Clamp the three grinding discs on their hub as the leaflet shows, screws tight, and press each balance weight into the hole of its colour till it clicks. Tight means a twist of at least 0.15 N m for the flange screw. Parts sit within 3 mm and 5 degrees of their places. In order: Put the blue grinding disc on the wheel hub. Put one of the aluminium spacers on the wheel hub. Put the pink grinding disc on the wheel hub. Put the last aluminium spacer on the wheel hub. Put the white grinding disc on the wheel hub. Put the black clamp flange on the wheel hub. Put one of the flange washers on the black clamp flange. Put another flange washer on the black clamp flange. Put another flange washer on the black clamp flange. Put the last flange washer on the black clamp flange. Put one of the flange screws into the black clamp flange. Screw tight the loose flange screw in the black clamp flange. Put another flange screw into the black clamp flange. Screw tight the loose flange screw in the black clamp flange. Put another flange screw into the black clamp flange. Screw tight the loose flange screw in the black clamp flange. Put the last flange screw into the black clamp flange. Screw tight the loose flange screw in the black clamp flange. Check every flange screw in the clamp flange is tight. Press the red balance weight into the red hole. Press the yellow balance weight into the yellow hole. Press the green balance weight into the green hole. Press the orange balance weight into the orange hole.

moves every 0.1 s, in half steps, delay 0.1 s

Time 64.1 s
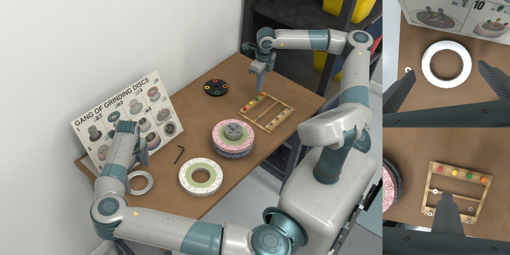C547 R567785570500600500564500577000e651718555 L440809472500600500542500591128e439736387

L501540498
L502538496
L502530496
L499518497
hold
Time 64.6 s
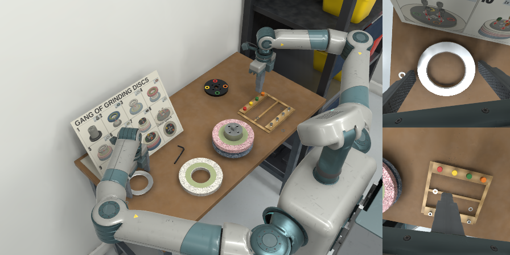C547 R567785570500600500564500577000e651718555 L440818472500600500541500591128e439741387

hold
L502498496500500500460
L502498496500500500460
L501498498500500500460
L501498498500500500490
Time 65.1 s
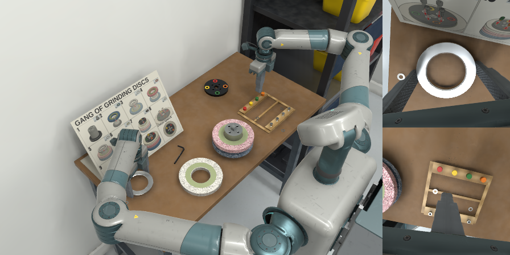C547 R567785570500600500564500577000e651718555 L440819472500600500541500591115e439742387

L501498498500500500490
L501498498500500500490
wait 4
L502476496
L509452500e501472507
L533428514e505460521
L562416529e511454539
